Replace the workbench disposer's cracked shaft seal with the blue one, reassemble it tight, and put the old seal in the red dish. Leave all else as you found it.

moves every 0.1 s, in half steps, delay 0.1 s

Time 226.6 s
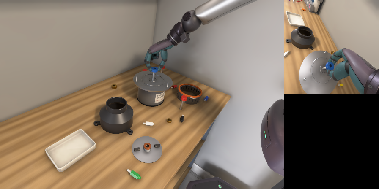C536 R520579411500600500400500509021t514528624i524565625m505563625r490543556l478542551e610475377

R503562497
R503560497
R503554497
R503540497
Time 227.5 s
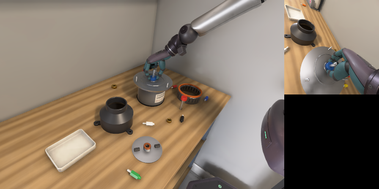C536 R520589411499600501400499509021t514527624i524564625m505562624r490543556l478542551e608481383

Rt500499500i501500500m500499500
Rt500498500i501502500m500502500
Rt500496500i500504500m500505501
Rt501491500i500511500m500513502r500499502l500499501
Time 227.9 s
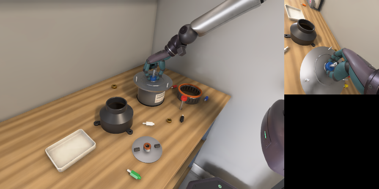C536 R520590411499600501400499509024t513525624i524565625m505562623r490543556l478542551e608481384

Rt501490500i499513500m501516502r500500504l500498505
Rt502489501i499513500m501518503r500499505l500499504
Rt502490501i499511500m502518503r500499503l501498504
Rt502490501m501504501r500497504l501499504
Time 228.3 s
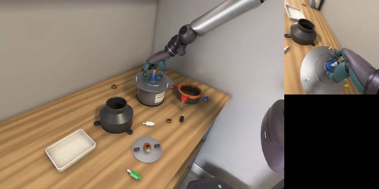C536 R520590411500600501400500509041t514521623i523577624m506577624r490542560l478540555e608481383

Ri500506501l501499504
R505504497t501501501i500499501m500500501r500499504
R505490497t501515498i500491500m500494499r500501501l500501500
R503476497t502528494i500485498m499488497r500501498l500500498
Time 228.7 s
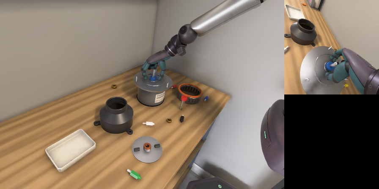C536 R520590411500600500400500509049t515517624i523582625m507580625r490540564l479539559e608481383

R499464498t502530491i499484497m499486496
R499466498t500489502i501502501m500502502r500500502l500500502
R497476497t500483503r500500502l500500502
Rt500474504
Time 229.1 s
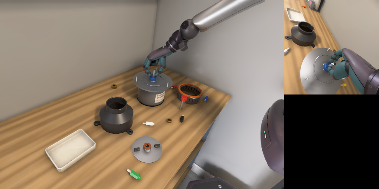C536 R520585411500600500400500509025t516531622i523571624m506571624r490541564l479539558e609478381

Rt500491501r500500502l500500501
R502498499t500500499
Rt500504500
Rt500515500i500487500m500487500
Rt500512501
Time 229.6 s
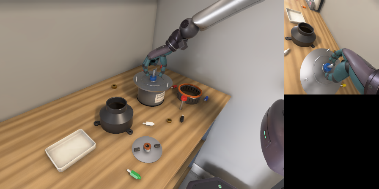C536 R520584411500600500400500509045t515516624i524576626m506576626r490541566l478539560e609478380

Rt500512500i500487500m500487500
Rt500505499m500494499
Ri500498499m500499499
Rt500504499i499497499m500497499r500500499l501500499
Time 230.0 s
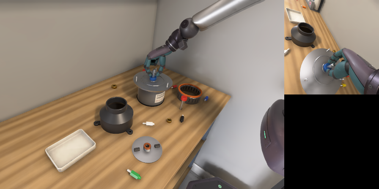C536 R520584411500600500400500509017t515530625i524562626m506562626r490541566l478539560e609478380

R502504499t499502500i500499500m500499500l501500500
R502512499t500502500i499498500m500498500
R502518499t500507498i499496499m500496499r500500497l500500498
R502522499t500500501i500501500m500501500r500500501l499500500
R504526499r500500501l500500501
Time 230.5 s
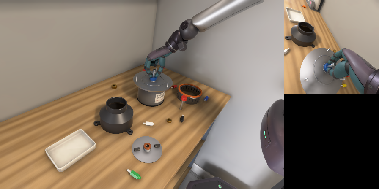C536 R520586411500600500400500509011t515533624i523560625m506559625r490541565l479539559e609478381

R504532499t500499501l500500501
R506532498m500504502
Ri501503501m500505503
hold
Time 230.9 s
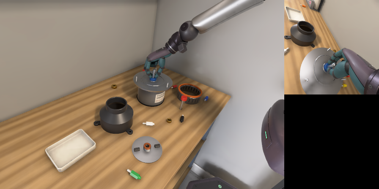C536 R520587411499600501400499509011t515533624i523560625m506558624r490540566l479539560e609479382

Rt500498501m500506503
hold
Rm500507504
Ri500504502
Rm500507504
R504522499t500484500i501517501m500521503
R504506499t500481500i500520500m500524503
R504482499t500479500i500522500m501526502
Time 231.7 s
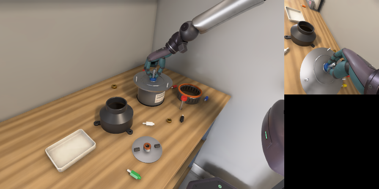C536 R520587411499600501400499509019t515530624i524566626m506562623r490540566l479539559e609479382

R501448498t500491500i500505500m501525504
R501426498t500502500i500496500m500499500
R503424497t500506500i500493500m500490499
R502442499m500488499
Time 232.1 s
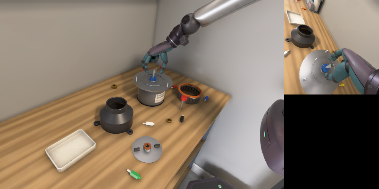C536 R520579411500600500400500509048t515517624i524576626m506583626r490540566l479539559e610476378

R502468499
hold
hold
hold
hold
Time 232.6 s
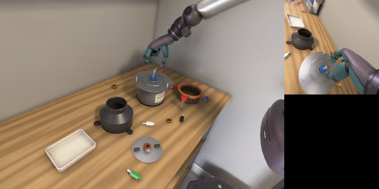C536 R520573411500600500400500509038t515520624i524573625m507574625r490540566l479539559e611473374

hold
Rt500497501i500505501m499495498
Rt500487502i498515502m498483487
Rt500476500i495526500m499471467
Rt500472498i492526497m500476458
Rt500479497i493518496m501488464
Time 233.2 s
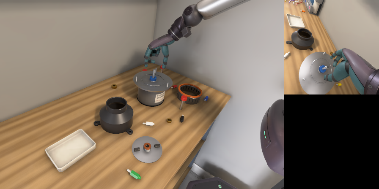C536 R520573411500600500400500509052t515504626i521593627m505550603r490540566l479539559e611473374

Rm501498480
hold
hold
Rm500500499
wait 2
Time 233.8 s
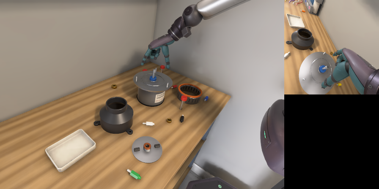C536 R520573411500600500400500509072t515488623i515606623m506544574r490540566l479539559e611473374

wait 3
R510508481500494500500t500505501i500490502
R517520461500486500500t500511502i500482498
R529534435500478500500t500514501i500483497
R537542420500472500500t500512498i500486489
R542550408500466500500t500510494i501488485
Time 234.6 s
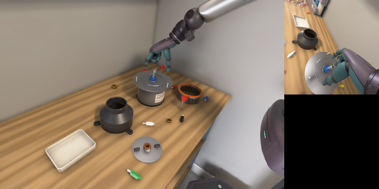C536 R523576405500600500400500502054t515498625i515589623m506544574r490540566l479539559e614473375

R543556402500464500500t500511487i501489488
R541564403500466500500t501511484i502490493
R540570407500468500500t501511487i501498498
R539578411498468501500t501509494i500498499
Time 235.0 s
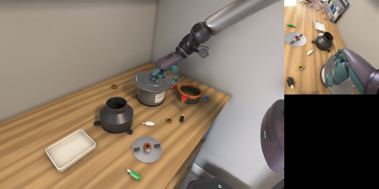C536 R530586389500600501402500481032t516513613i516575608m506544574r490540566l479539559e619475379

R537584418498470501500t499501500i500497499m500500499r500500499
R531592434500476500500t500502500i500497500m500499500r499500500
R522598451500482500500t500503499m500499500
R513592470t500501498
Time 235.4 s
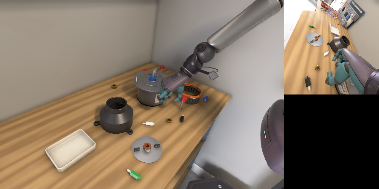C536 R536602374500600500407500463024t516519608i517571607m506544574r490540566l479539559e619484389

R506576484t500503498i500496499m500500498r500500499l500500499
R505546495t500501500i500499500m500501500r501500500l501500500
Rt501504500i501496499m500501499r500500499l501500499
Rt501501501i500502501m500500501r500500501l500500501
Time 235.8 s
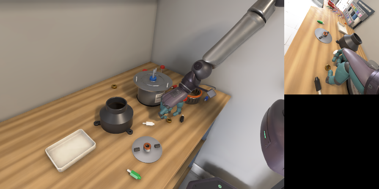C536 R538616370500600500409500459019t516522606i517568607m506543573r490540565l478539559e615495398

hold
Rm500500501l500500501
R500502500
R501512504
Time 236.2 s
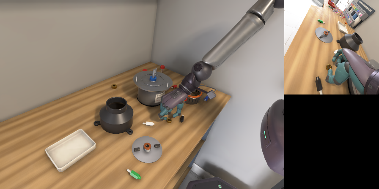C536 R538616370500600500409500459018t517524607i517570608m506543574r490540566l478539560e615496398

R502522508
R502528506
R501528502
R502520499
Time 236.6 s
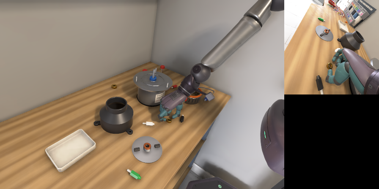C536 R538620371500600500409500459019t517523607i517570608m506544574r490540566l479539560e614499400

hold
hold
hold
Rt500512500i501489501
Rt500502499i500498500r500500499l500500499
